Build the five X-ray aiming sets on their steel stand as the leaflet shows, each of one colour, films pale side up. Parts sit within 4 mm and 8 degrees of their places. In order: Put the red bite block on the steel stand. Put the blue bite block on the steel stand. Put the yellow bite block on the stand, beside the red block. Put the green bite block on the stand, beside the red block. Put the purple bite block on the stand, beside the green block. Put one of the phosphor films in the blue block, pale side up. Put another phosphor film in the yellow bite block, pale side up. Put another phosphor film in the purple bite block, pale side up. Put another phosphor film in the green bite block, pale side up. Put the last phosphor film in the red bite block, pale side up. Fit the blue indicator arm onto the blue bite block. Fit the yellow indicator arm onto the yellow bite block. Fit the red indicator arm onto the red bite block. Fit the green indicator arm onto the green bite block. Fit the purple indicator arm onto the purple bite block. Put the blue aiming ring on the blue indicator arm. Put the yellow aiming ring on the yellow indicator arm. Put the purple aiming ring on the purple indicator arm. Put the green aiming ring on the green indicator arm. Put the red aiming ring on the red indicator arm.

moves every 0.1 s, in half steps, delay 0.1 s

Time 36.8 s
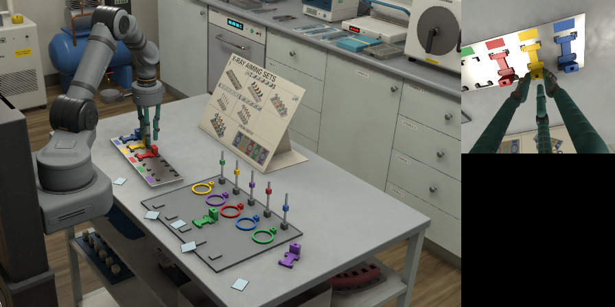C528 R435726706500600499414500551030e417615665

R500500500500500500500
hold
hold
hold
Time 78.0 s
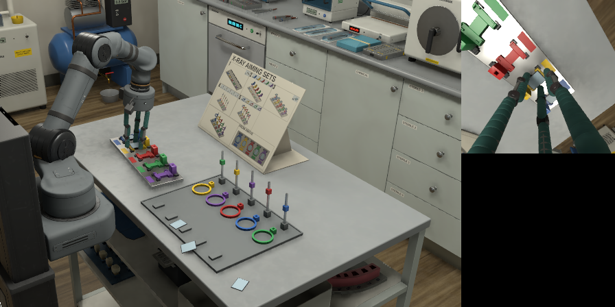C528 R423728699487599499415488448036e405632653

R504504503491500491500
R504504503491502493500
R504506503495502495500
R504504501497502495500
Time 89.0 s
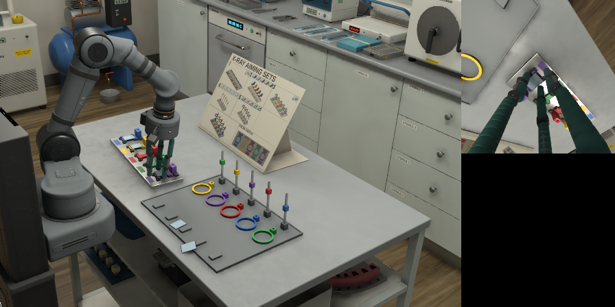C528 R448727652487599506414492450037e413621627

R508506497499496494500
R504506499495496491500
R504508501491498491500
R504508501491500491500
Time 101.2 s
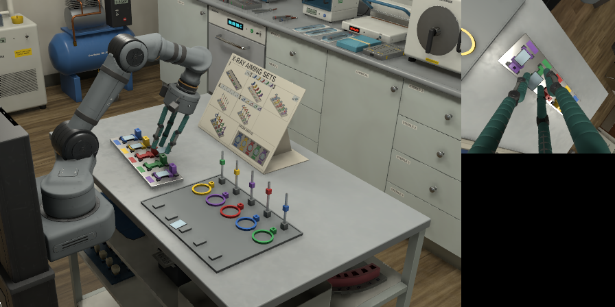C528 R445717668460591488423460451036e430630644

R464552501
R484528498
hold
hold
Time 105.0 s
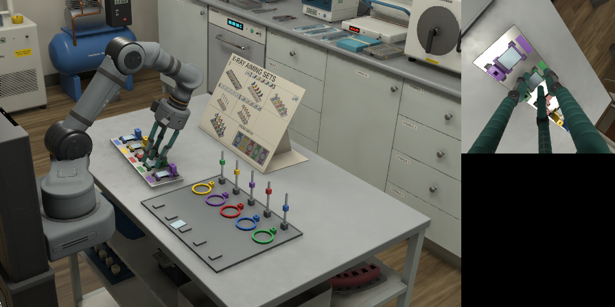C528 R441726668460591488424460449037e429632646

R502506502493502493500
R502506502495504495500
hold
R502506500
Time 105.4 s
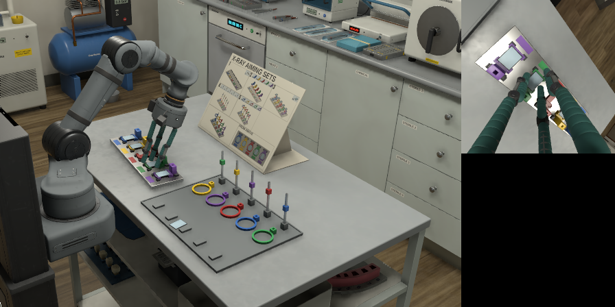C528 R441727668464592484422461452036e427632647

hold
hold
R500494500509498507500
R496482499518496515500
R496484499514498512500
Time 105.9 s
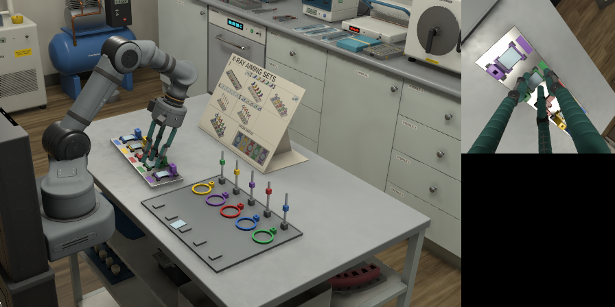C528 R441726669461591487423461449036e428631644

hold
R498498502
hold
hold
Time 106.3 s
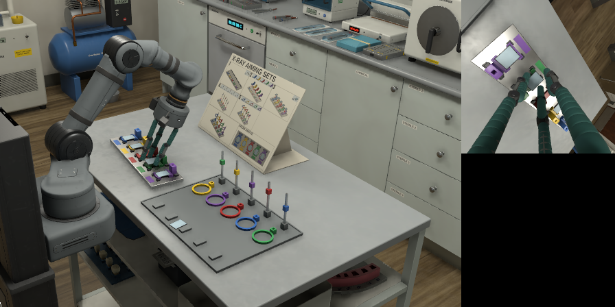C528 R440724669458590491425460447036e429631644

hold
R500504500500502500500
R500508502500504500500
R498510500500506502500
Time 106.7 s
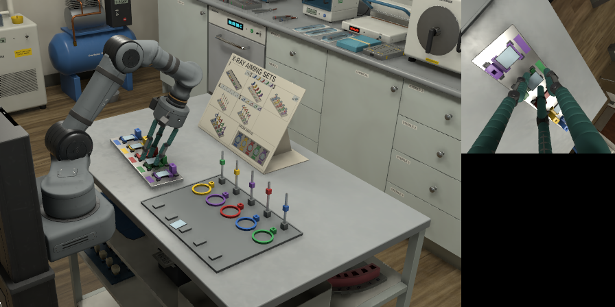C528 R440724669458590491425460448036e429631644

R498510500
R502508500500502500500
R506506499
R508506497500500498500
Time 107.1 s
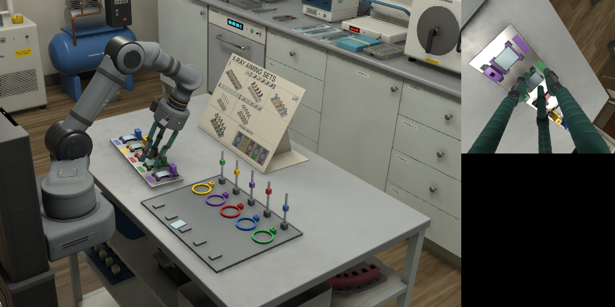C528 R440726669457590492424459450036e430632644

R508506499499496494500
R506508499497494492500
R504508501493496489500
R504508503491500491500
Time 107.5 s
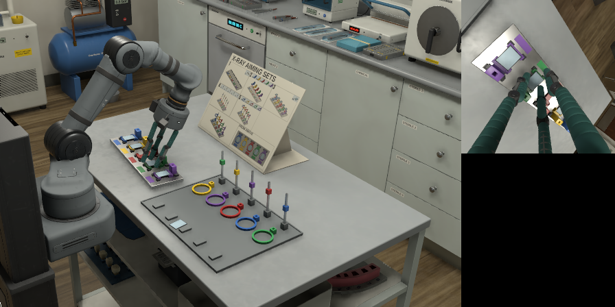C528 R441726668460591491423461449036e429631644

R502500500500500502500
hold
hold
R498500502
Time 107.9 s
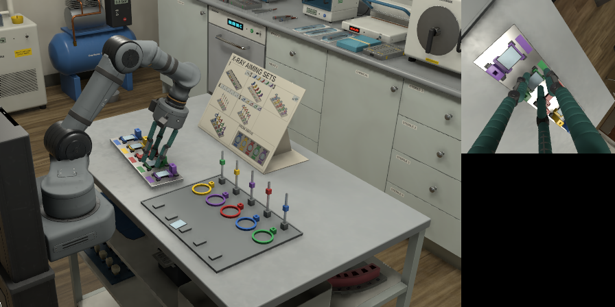C528 R441726668461591489423461449036e428631644

hold
hold
R498492500506498501500
R496486501510498503500
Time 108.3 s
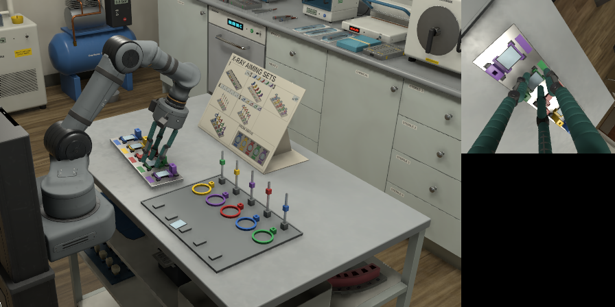C528 R441726669461591490423461449036e428631644

R496490499
R500498500502500502500
hold
R500500500
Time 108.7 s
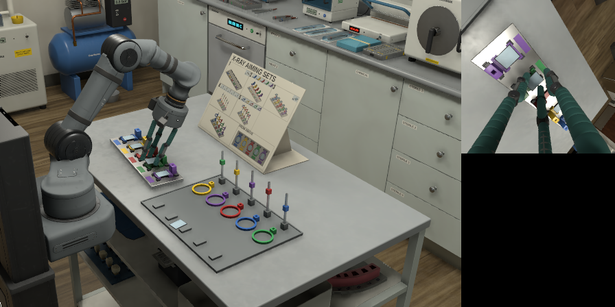C528 R440724669459591493424462447036e428630643

hold
R498502500
R500508500502502500500
R500510500502504498500
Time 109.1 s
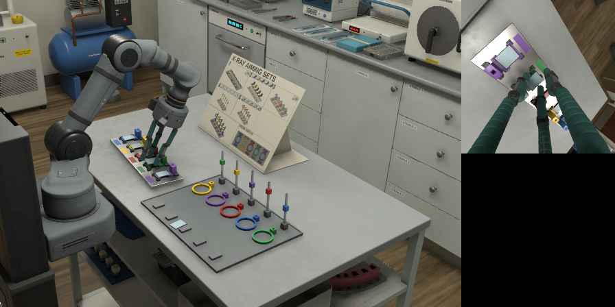C528 R440725669459591494424462447036e428630643

R500510498
R500508498500502500500
R506506499
R508506497498500498500
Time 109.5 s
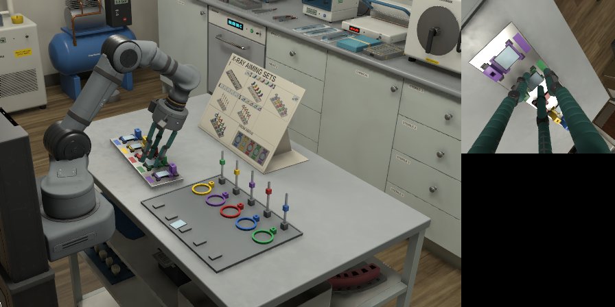C528 R440726669459591495423463448036e428630642

R508506497499496494500
R504506499497494492500
R504508501491498491500
R502506502489500490500
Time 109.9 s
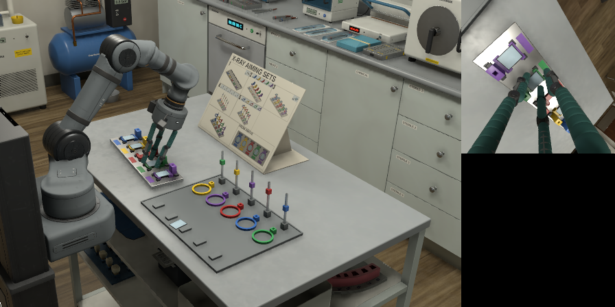C528 R441726668463593493423465447036e427630643

R502508502491502493500
R502510500
R502510500498502498507
R502500500500500500500
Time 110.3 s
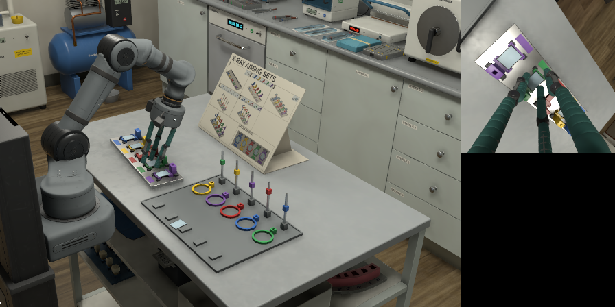C528 R441727669467594489420466450037e425630644

R502500498502498502500
R502502500
R502500500500500500500
hold
